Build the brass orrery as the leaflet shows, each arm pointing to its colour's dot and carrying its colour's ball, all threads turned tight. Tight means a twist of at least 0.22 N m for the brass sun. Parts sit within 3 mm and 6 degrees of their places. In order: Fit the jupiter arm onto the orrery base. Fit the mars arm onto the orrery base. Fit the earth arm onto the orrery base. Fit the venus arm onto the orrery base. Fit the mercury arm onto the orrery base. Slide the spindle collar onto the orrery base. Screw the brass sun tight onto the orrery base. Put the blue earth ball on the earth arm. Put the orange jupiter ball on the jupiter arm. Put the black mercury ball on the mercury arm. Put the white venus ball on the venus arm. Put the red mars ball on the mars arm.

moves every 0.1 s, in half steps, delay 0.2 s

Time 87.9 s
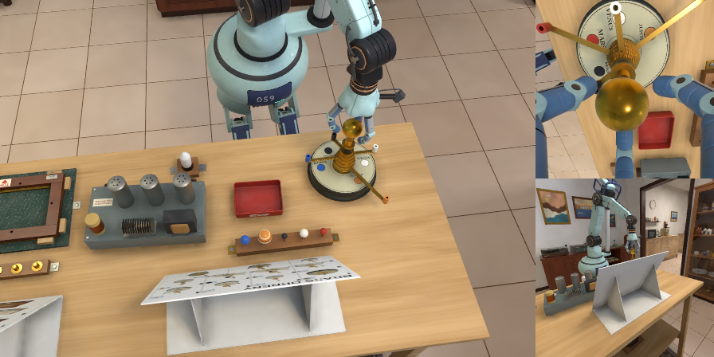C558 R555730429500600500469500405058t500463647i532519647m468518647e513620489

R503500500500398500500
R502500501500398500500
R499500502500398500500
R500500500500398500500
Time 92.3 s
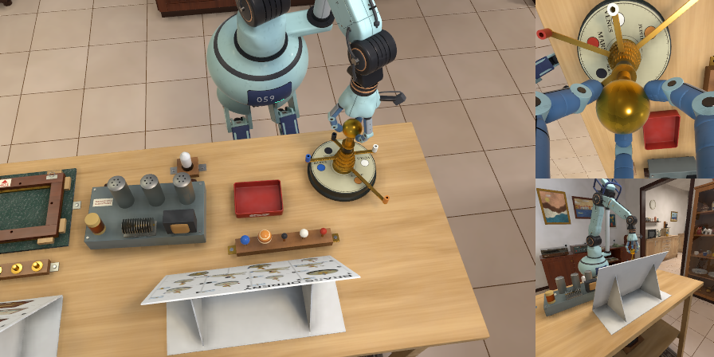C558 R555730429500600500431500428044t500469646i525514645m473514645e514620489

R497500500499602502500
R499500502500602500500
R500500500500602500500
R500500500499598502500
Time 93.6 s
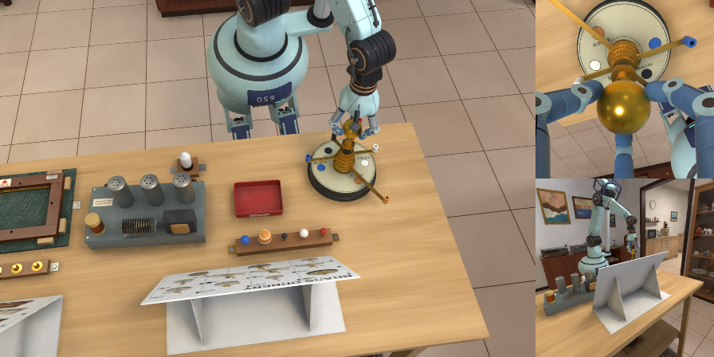C558 R555730429500600500426500568044t500469646i525515646m473514646e514620489

R500498500500496500500t500496500i503502500m497502500
R500498500500476500500
R498500499500452500500
R498500499500428500500i503501500m499501500
R500500500500408500500t500499500i503501500m499502500
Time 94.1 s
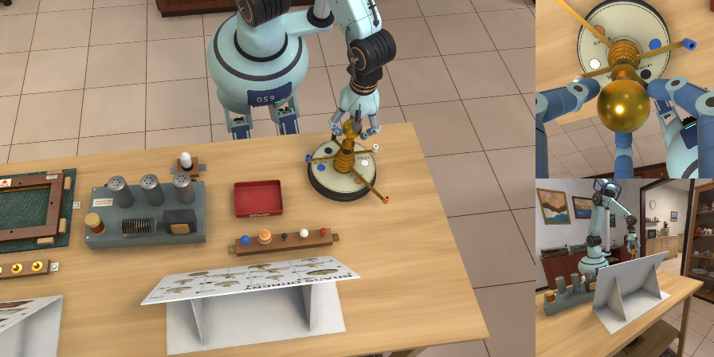C558 R555730429500600500421500562051t500465646i528516646m470516646e513620489

R500500500500400500500m499502500
R500500500500398500500i502501501
R498500499501398498500t500499501
R500500497501398498500
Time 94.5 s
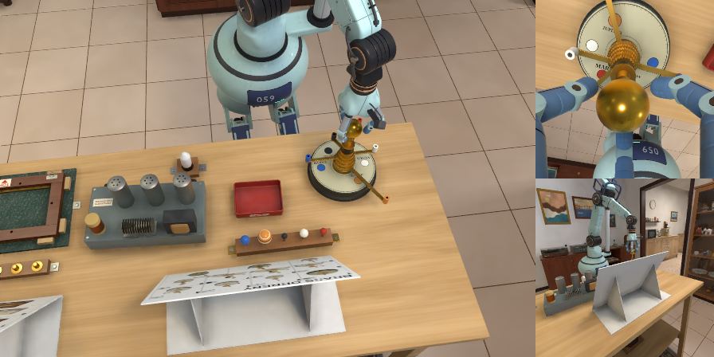C558 R555730429500600500400500502055t500464646i531518646m469518646e513620489

R501500498500396500500
R500500500500396500500
R500500500500398500500
R501500498500400500500
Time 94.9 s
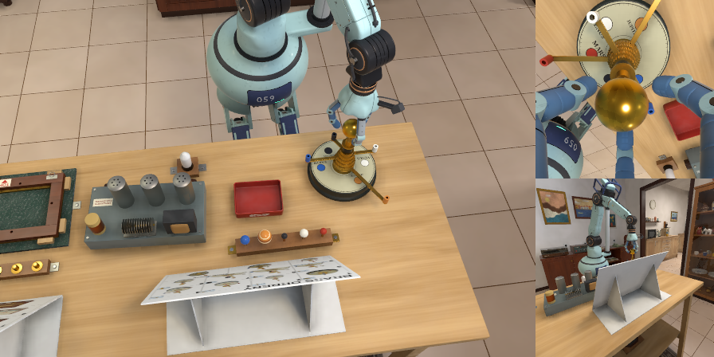C558 R555730429500600500428500431058t500463647i532518647m469518646e513620489

R501500498500398500500
R502500501500398500500
R502500501500398500500
R500500500500400500500
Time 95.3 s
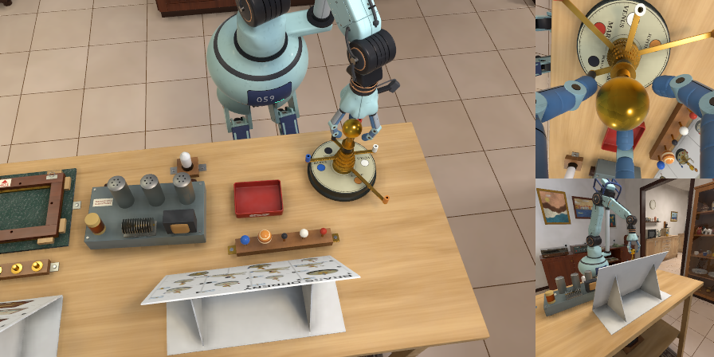C558 R555730428500600500507500400058t500463647i532518647m469518646e513620489

R500500500502398501500
R500500500502398501500
R502502501500398500500
R502500501500400500500
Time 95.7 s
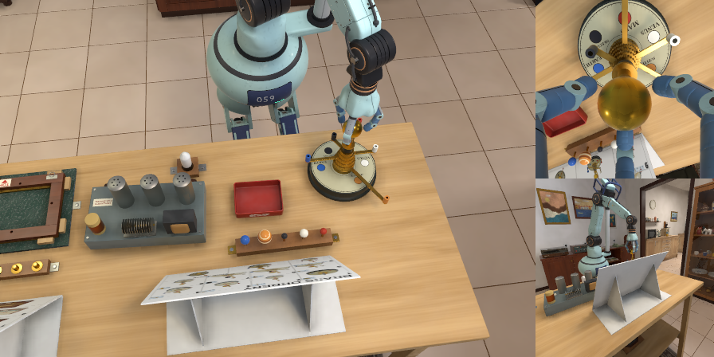C558 R555730429500600500568500427058t500463647i532518647m469518646e514620489

R500500500500400500500
R500500500500400500500
R499500502500398500500
R500500503500396500500
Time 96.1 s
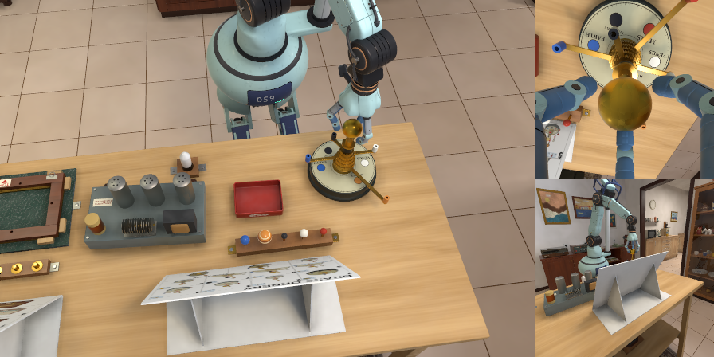C558 R555730429500600500600500496058t500463647i532518647m469518646e514620489

R500500500500400500500
R500500500500400500500
R500500500500398500500
R499500502500402500500t500507500i494497500m504497501
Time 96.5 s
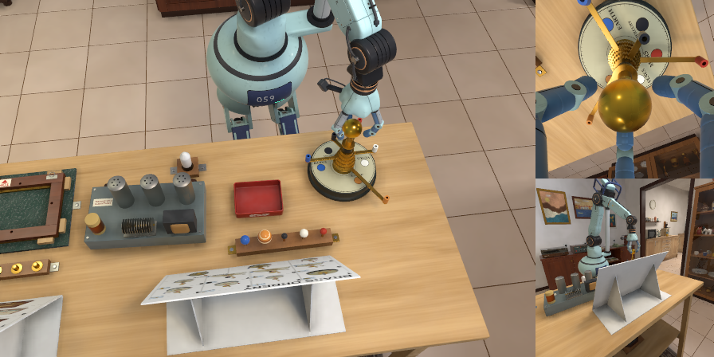C558 R555730429500600500574500567058t500463647i532518647m469518646e514620489

R500500500500418500500t500502499i497499499m501499500
R500500500500438500500t500508498i490495497m509495498
R500500500500466500500t500505500i495497500m505497500
R500502500t500504501i501500501
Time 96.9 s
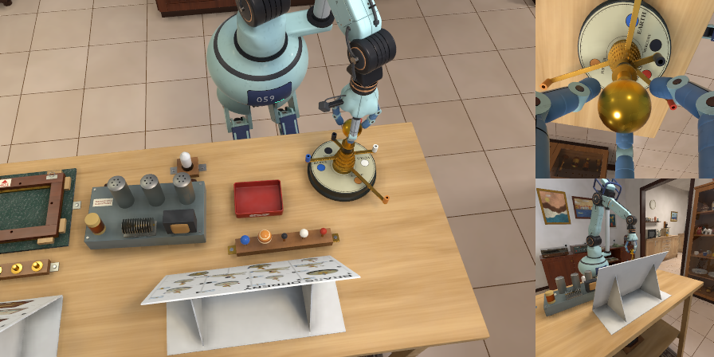C558 R555730429500600500506500600051t500467646i529517646m471517647e514620489

Rt500503499i496497499m505498499
R500502500500504500500t500509496i487492494m513493494
R500502500500524500500t500515493i479487490m521489490
R500500500500550500500i480488491m520489491
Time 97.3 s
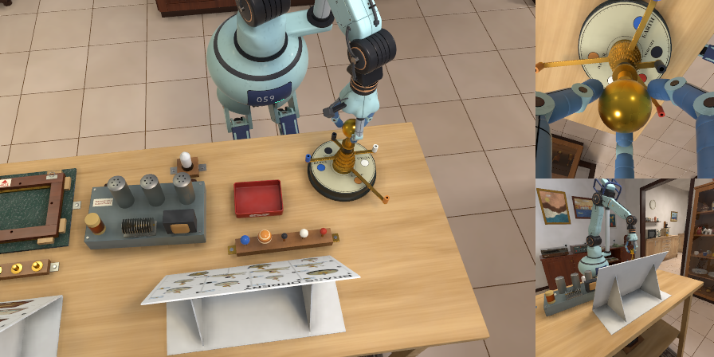C558 R555730429500600500496500600047t500469647i527516647m473516647e514620489

R500500500500574500500t500514495i480489492m518489492
R500500500500594500500
R500500500500600500500i480490492
R501500498500600500500
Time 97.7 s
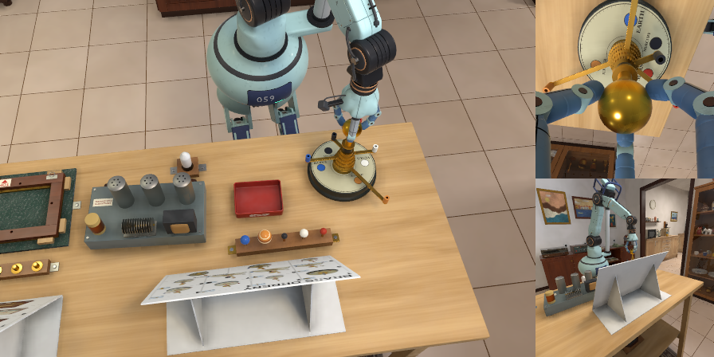C558 R555730429500600500531500595044t500470646i526515646m474515646e514620489

R501500498500600500500
R501500498500602500500
R501500498500604500500
R500500497500602500500
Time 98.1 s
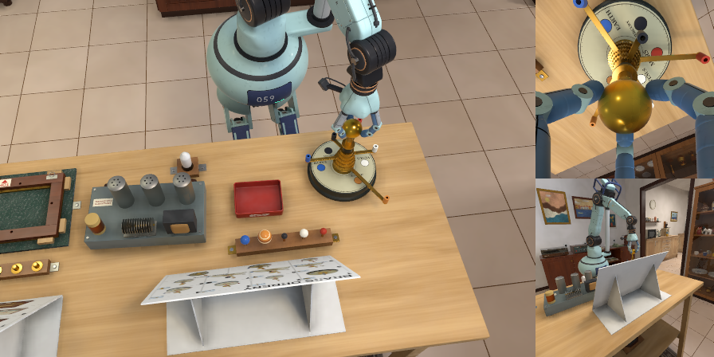C558 R555730429500600500592500538044t500470646i526515646m474515646e514620489

R500500497500602500500
R500500497500602500500
R500500497500602500500
R500500497500602500500
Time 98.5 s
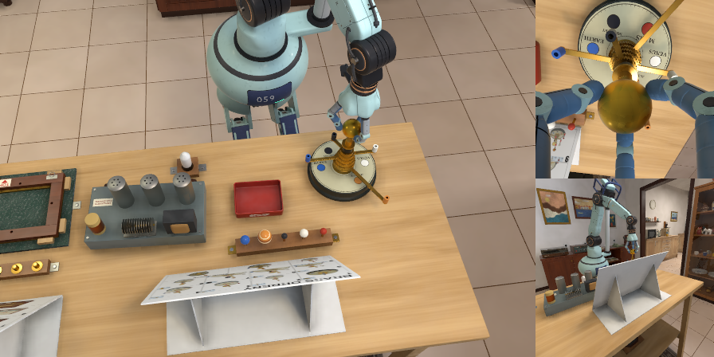C558 R555730429500600500596500471044t500470646i526515646m474515646e514621489

R500500497499600502500
R500500497499602502500
R500500497500604500500i479491491
R498500496498604499500
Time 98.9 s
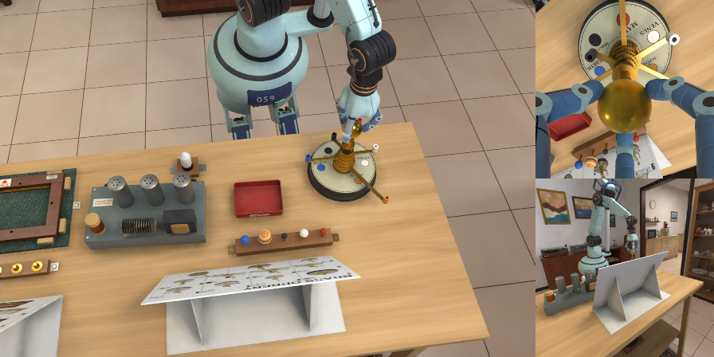C558 R555730429500600500548500412044t500470646i527514646m474515646e514621489

R498500496500602500500
R498500499500600500500
R498500499499602502500
R498500499499600502500i481492492
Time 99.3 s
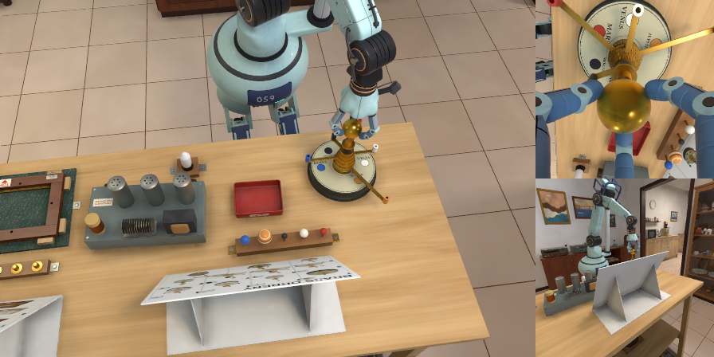C558 R555730429500600500472501404044t500469646i526514646m474514646e514621489

R498500499500602500500
R498500499500602500500
R498500499499602502500
R498500499499602502500
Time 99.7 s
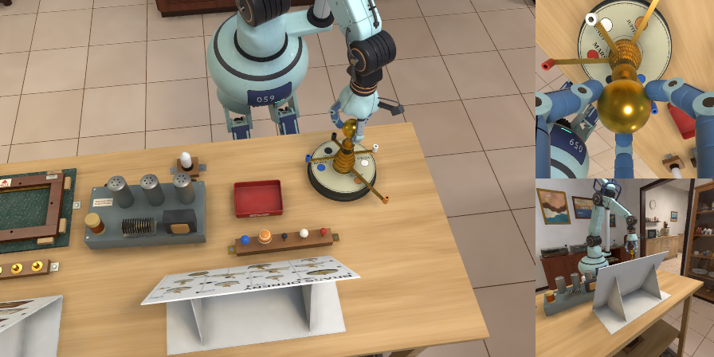C558 R555731429500600501413500451044t500469646i526515646m474514646e514621489

R498500499499604502500
R498500499499598502500
R498500499500582500500
R498500499500562500500
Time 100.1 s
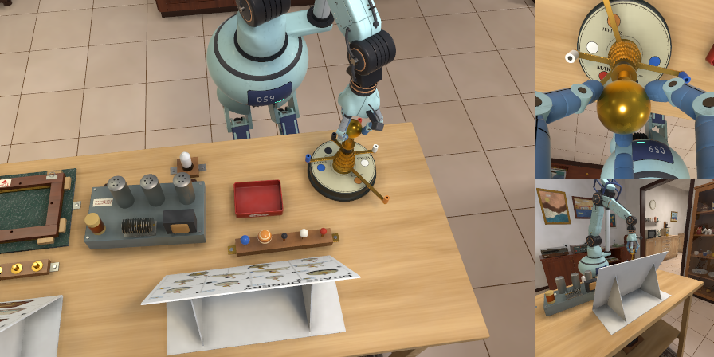C558 R555731429500600500406500535044t500469646i525515645m473514646e514620489

R498500499500534500500
hold
hold
R498498499t500511496i486492494m515493494
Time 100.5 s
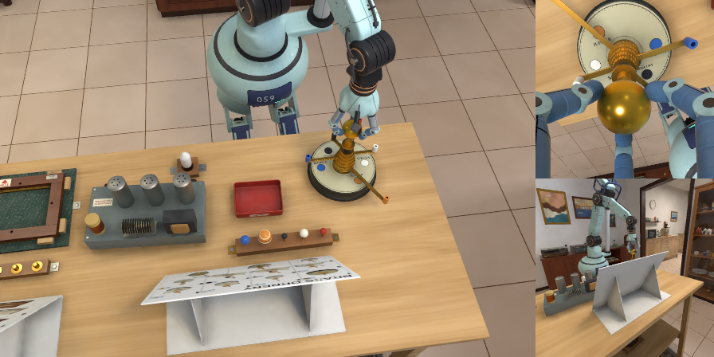C558 R555731429500600500427500568044t500470646i525515645m473514646e514620489

Rt500504499i495497499m505498499
Rt500499500i501501500m499500500
R500498500499494502500t500497500i503502500m498501500
R500498500499476502500t500496500i503502500m497502500
R497500500500452500500
R498500499501426498500
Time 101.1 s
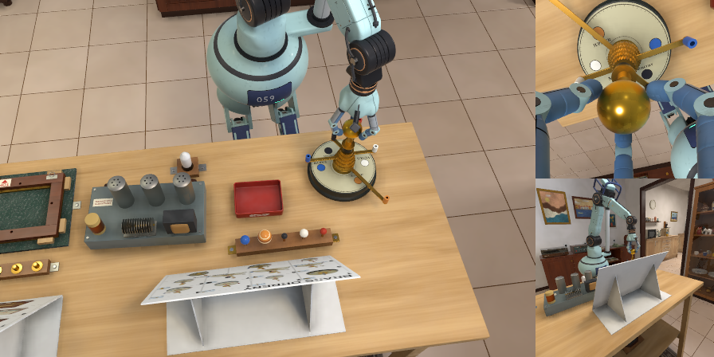C558 R555730429500600500424500565049t500467646i527517646m470515646e514620489

R500500500500408500500t500499500i503501500m499501500
R500500500500400500500t500499500m499501500
R500500500500400500500t500499500m499501500
R501500498500398500500m499501500
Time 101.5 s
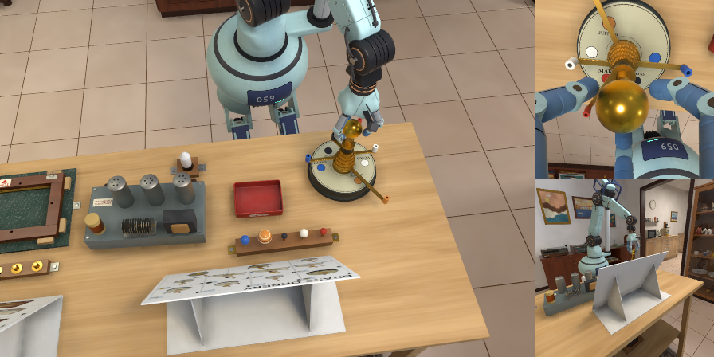C558 R555730429500600500401500511054t500465646i530518646m469517646e513620489

R501500498500396500500i501500500
R500500500502398501500t500499500m500501500
R500500500502398501500i501500501
R501500498501400498500
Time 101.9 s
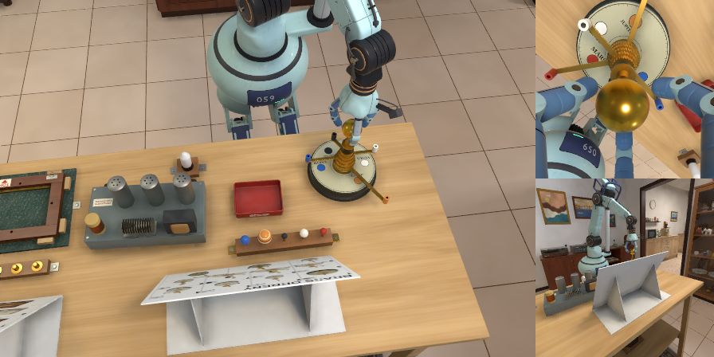C558 R555730429500600500422500438057t500464646i531518646m468518646e514620489

R500500500501400498500
R500500500500396500500
R500500500500396500500
R501500498500398500500
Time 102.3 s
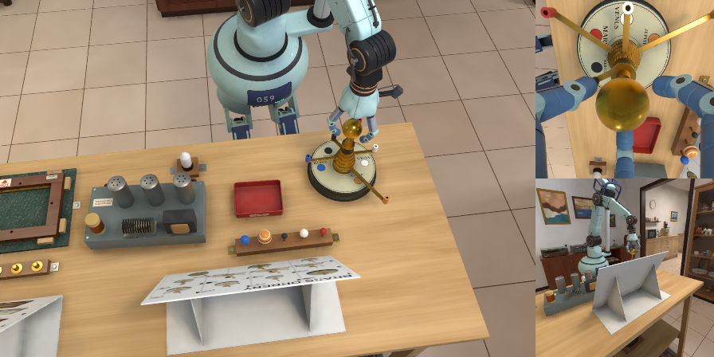C558 R555730429500600500487500401058t500463646i532519647m468518646e514620489

R501500498500398500500
R502500501500398500500
R502500501500398500500
R500500500500398500500
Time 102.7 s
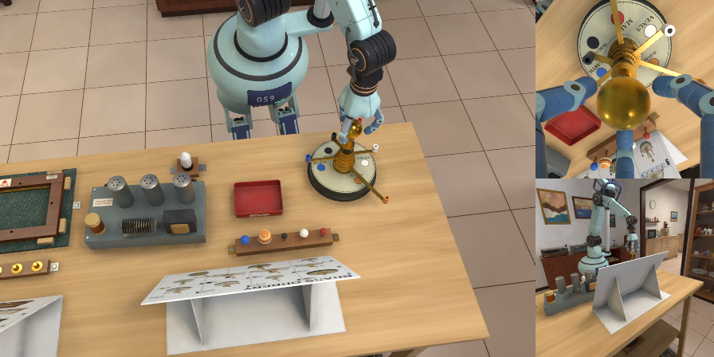C558 R555730428500600500561500421058t500463646i532518647m468518646e514620489

R500500500500398500500
R500500500500400500500
R500500503500398500500
R500500503502398501500
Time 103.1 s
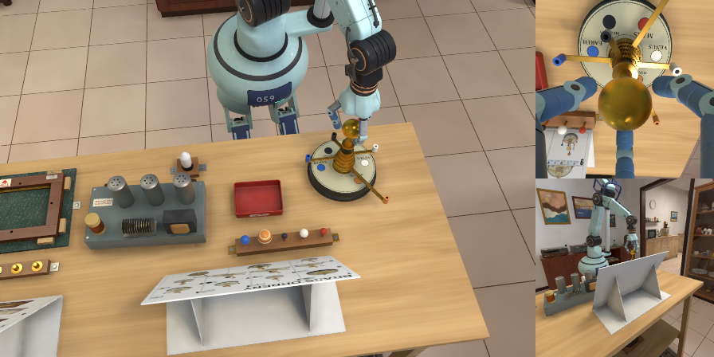C558 R555730429500600500597500477058t500463646i532518647m468518646e514620489

R500500500500398500500
R500500500500398500500
R499500502500396500500
R500500500500398500500
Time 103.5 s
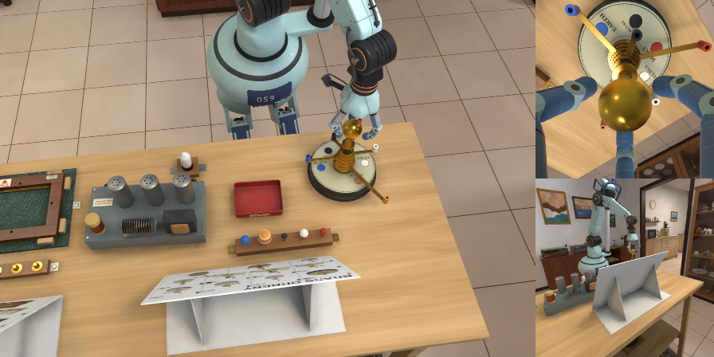C558 R555730429500600500586500551058t500463646i532518647m468518646e514620489

R500500500500402500500t500505501i494497500m505497501
R500500500500418500500t500511501i490494500m510494501
R499500502500438500500t500505500i496498499m504498500
R499502502500466500500t500504498i493496497m507496497
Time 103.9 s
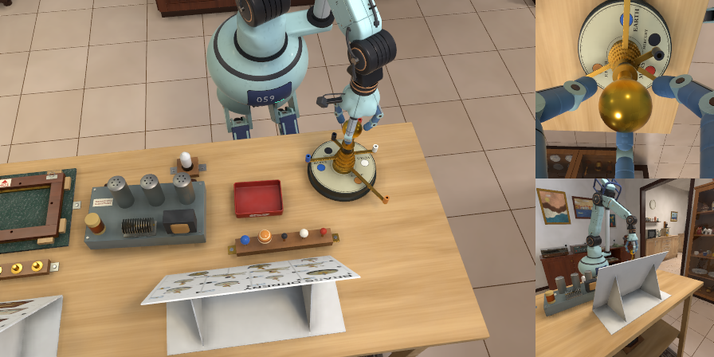C558 R555730429500600500526500597056t500464646i531518647m469518647e514620489

Rt500510496i486491494m514493494
Rt500516494i480487491m521489490
R498500499500504500500t500516494
R500500500500524500500
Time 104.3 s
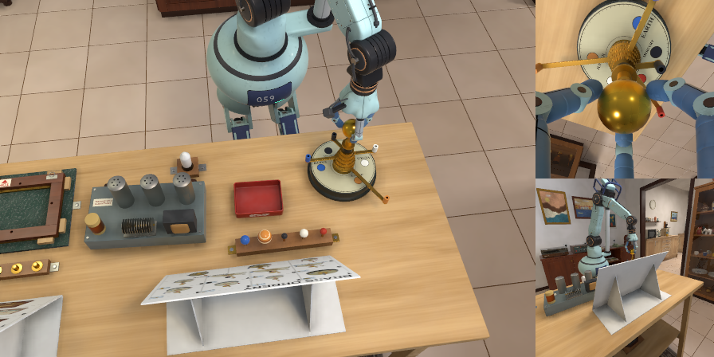C558 R555731429500600500497500600045t500469646i526515646m473515646e514620489

R500500500500550500500
R500500500500578500500
R501500498500598500500
R501500498500604500500
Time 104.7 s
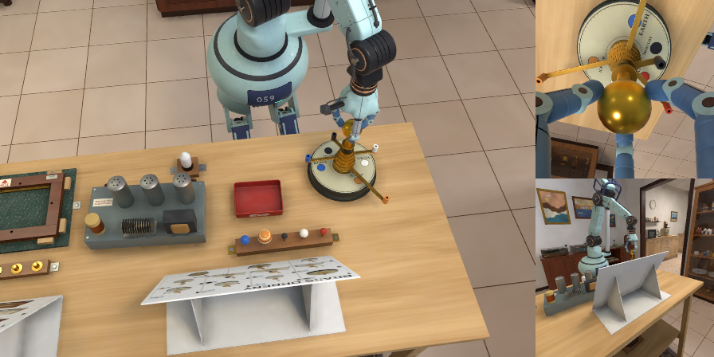C558 R555731429500600500516500599044t500470646i526515646m474515646e514620489

R501498498500606500500
R500498497500608500500
R500500497499606502500
R500500497499606502500
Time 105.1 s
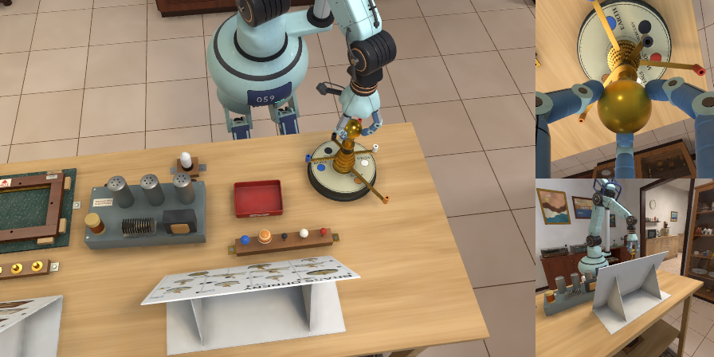C558 R555731429500600500586500552044t500470646i526514646m474515646e514621489

R500498497498606499500
R500498497498606499500i479490491m518488492
R500498497500606500500
R500498497500606500500
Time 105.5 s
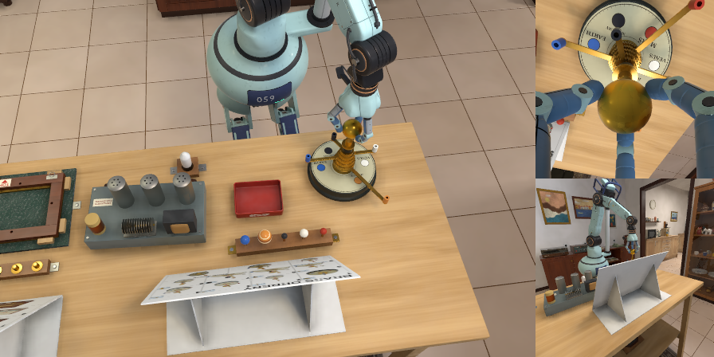C558 R555731429500600500599500484044t500470646i527514646m475515646e514621489

R500498497499606502500
R500498497499608502500
R500498497499606502500
R497498498498604499500
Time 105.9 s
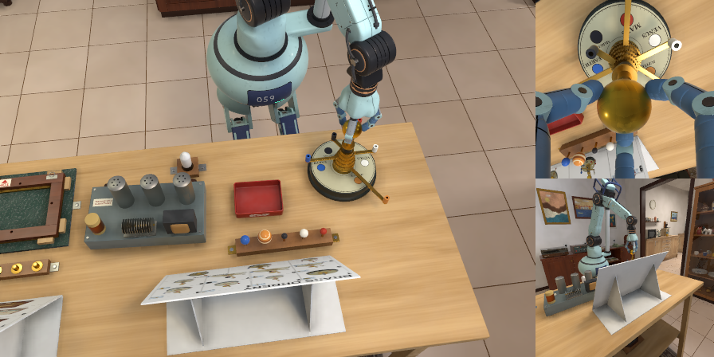C558 R555731429500600501557501418044t500469646i526514646m474515646e514621488

R497498498498606499500
R498498499499606502500
R498498499499608502500
R498498499500606500500
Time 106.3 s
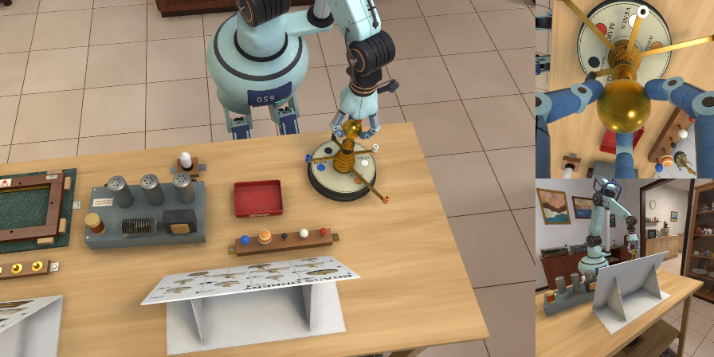C558 R555731429501600500480500402044t500469646i526514646m474514646e514621489

R498498499500606500500
R498498499500606500500
R498498499500602500500
R500498497499586502500i478492491m516487492
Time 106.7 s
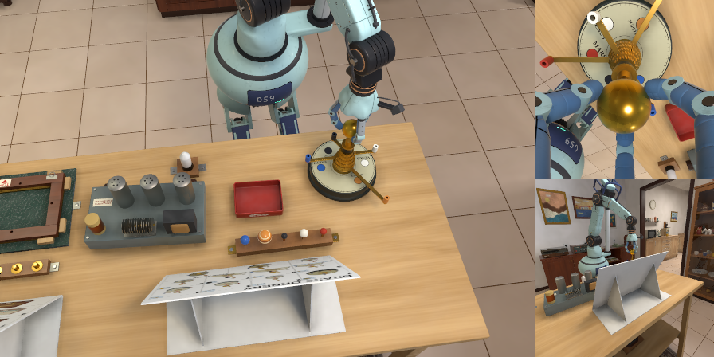C558 R555731429500600500410500456044t500469646i527513646m475515646e514620489

R500498497499566502500
R498498499500538500500i477496492m514483492
Ri477498492m514481492
hold
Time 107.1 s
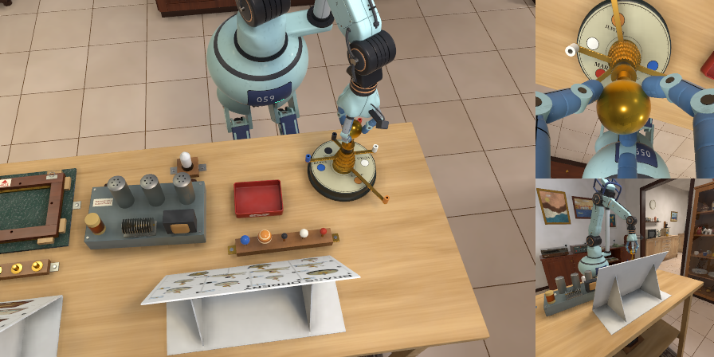C558 R555731429500600500401500511044t500469646i527510646m476518646e514620489

Ri476500492m513479491
Rt500512496i484496494m513488494
R498496499t500504499i494500499m504495499
Rt500499500i501500500m500501500
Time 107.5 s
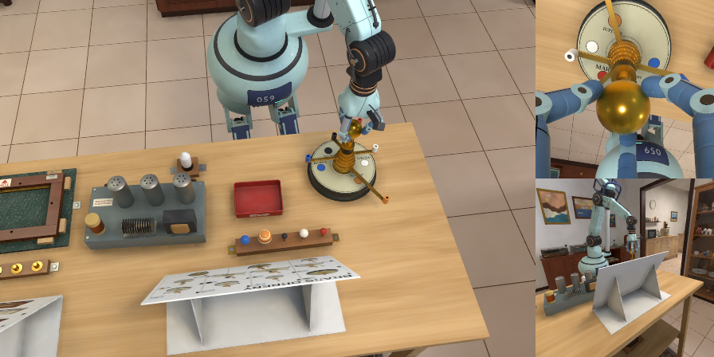C558 R555731429500600500401500513044t500469646i527510646m476518646e514621489

Rt500497500i503502500m497502500
R500494500t500496500i504503500m496502500
R500484500t500494500i506507500m493501500
R500472500t500504500i495503501m502494500
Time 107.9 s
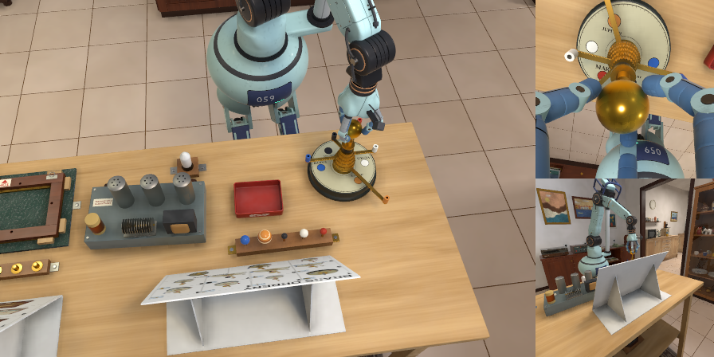C558 R555730429500600500401500514049t500466646i529511646m474520647e513620489

R494452498500494500500t500504500i494502501m503495500
R486440489500488500500i495500500m503496500
R470458473500480500500t500504500i496499500m503497500
R456488459500474500500t500501500i498499500m501499500
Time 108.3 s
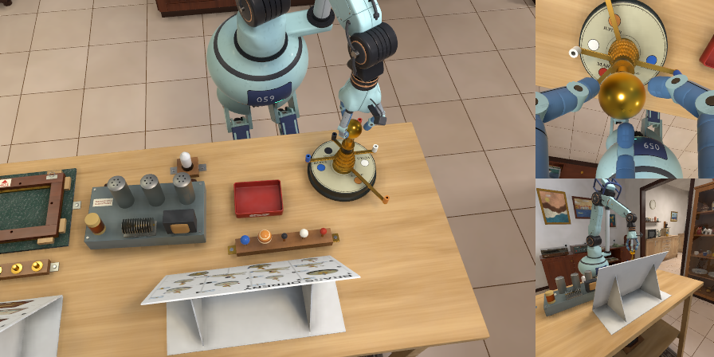C558 R554722428500600500401500511047t500467646i527515647m473516647e511619493

R443518449502470501500t500506498i491495497m509495497
R438536443502466501500t500503500i499499500m501499500
R435544440500462500500t500505499i493496498m507496498
R434546442499462502500t500500501i503502501m497502501
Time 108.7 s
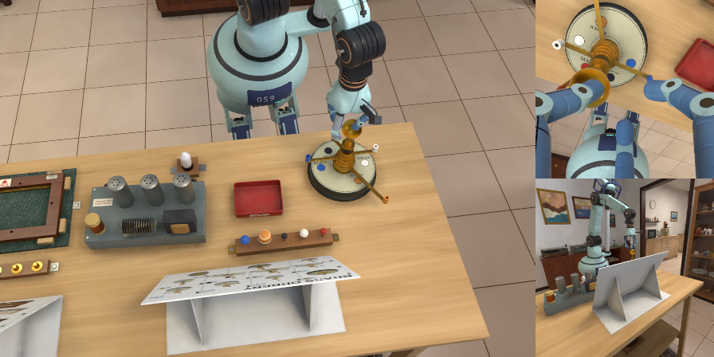C558 R545720420500600500400500494040t500470646i524514646m476514646e510619490

R435546443497464500500t500499501i503502501
R437546444497464500500
R435544443499464502500m498501501
R435544443499464502500
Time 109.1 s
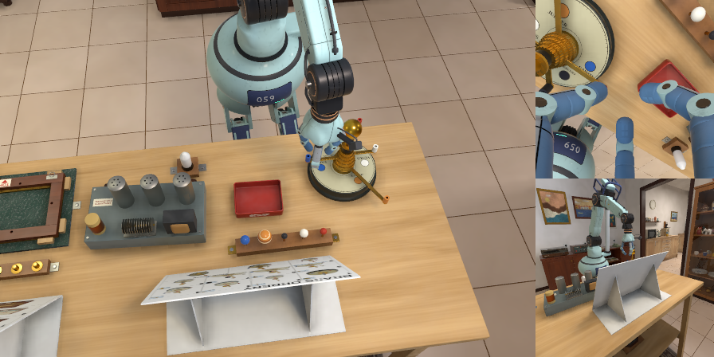C558 R529731406501600500407501463038t500472646i523513646m477514646e509626476

R435546443499464502500
R437546444499464502500
R435546443498462499500
R435544443498462499500
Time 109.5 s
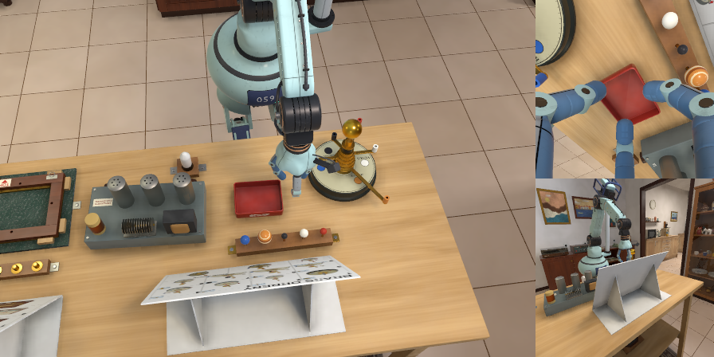C558 R515742393500600501421500439040t500472647i524514647m475514647e506633464

R435544443499464502500
R437546444499464502500
R437544444499466502500
R442540448497470500500
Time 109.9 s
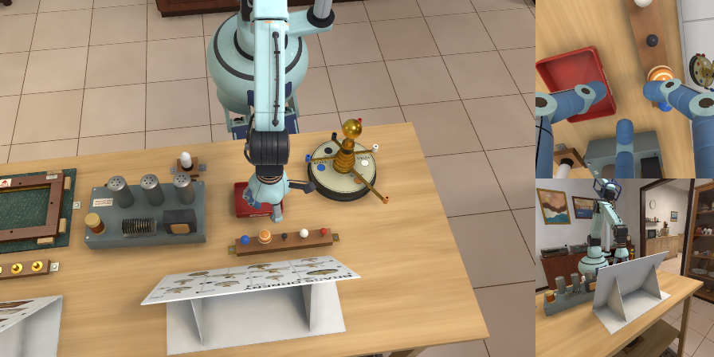C558 R501752380500600501442501419040t500472647i524514647m475514647e500644452

R457530461497480500500
R475518477499492502500
R487508490
hold
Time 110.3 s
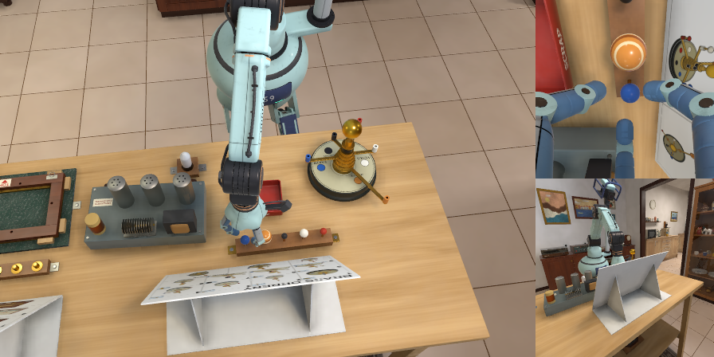C558 R490759370500600500458500409040t500472647i524514647m475514647e495653445

hold
hold
hold
R502508501
R502516501t500501500i499500500m501499500
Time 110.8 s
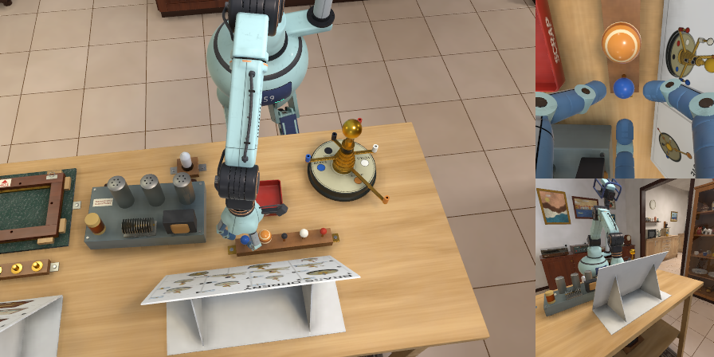C558 R489760369499600500458500409040t500472647i524514647m475514647e495654444

R502524501t500505499i494497498m506496498
R502528501t500503500i497498500m503498500
R500524500t500506498i493496497m508496497
R500516500t500499500i501500500m499501500
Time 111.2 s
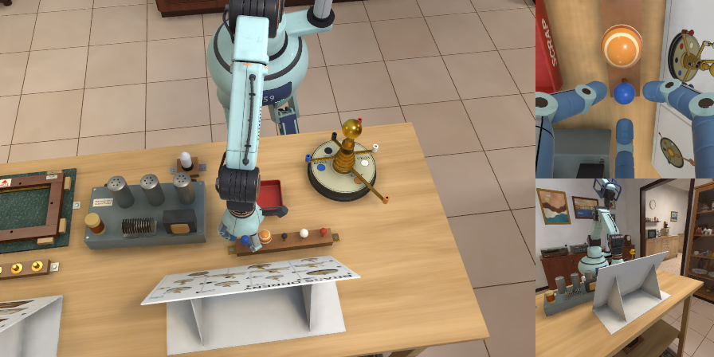C558 R489763370499600500458500409037t500474646i523513646m477513646e495655443

Rt500499501i501501501m499501501
Rt500498501
R500500500
hold
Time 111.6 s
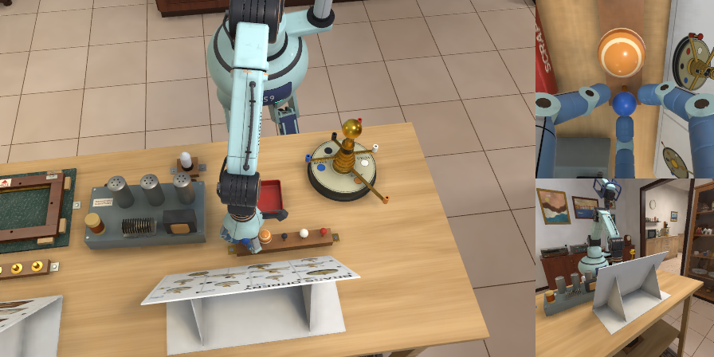C558 R489767370499600500458500409031t500476646i520512645m480512646e495657442

Rt500506500i495497500m505497500
R500502500t500512500i490494500m511494500
Rt500507500i495496500m506497500
R500502500t500504498i494496497m507496497
Rt500507495i489493493m511493493
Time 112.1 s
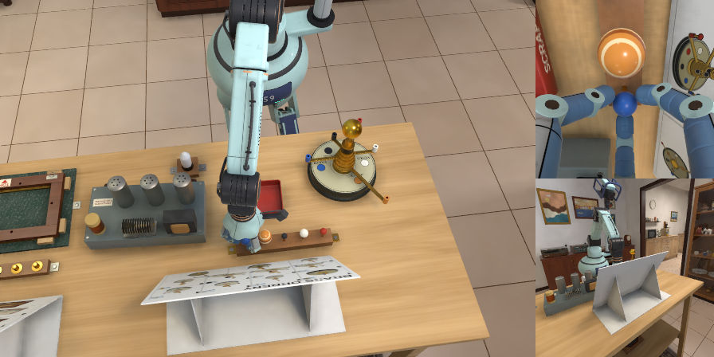C558 R489767370499600500458500409021t500482647i516510647m484510647e495657442

Rt500512493i483491490m516490490
R500498500i484492491
R500488500
R500474500t500511495
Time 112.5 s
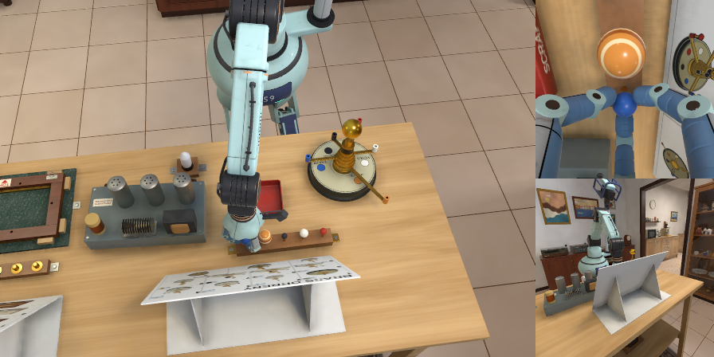C558 R489767370499600500458500409018t500483646i515509646m485508646e495657442

R500460500
R502448504501498498500
R515436520501492498500
R528428538500486500500
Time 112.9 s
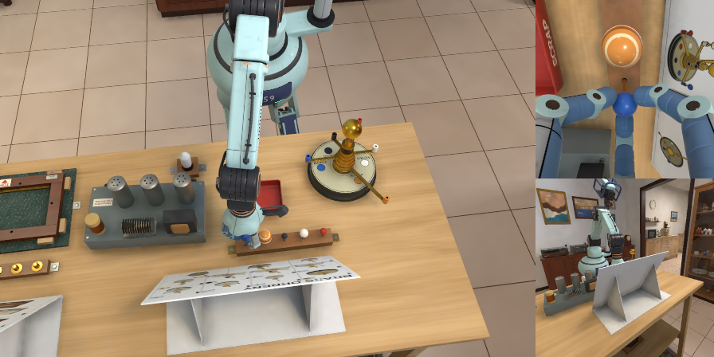C558 R489759370500600500459500409018t500483646i515509646m485508646e495653445

R542434556500482500500
R552444570500480500500
R559454577502478501500
R560462581503478500500
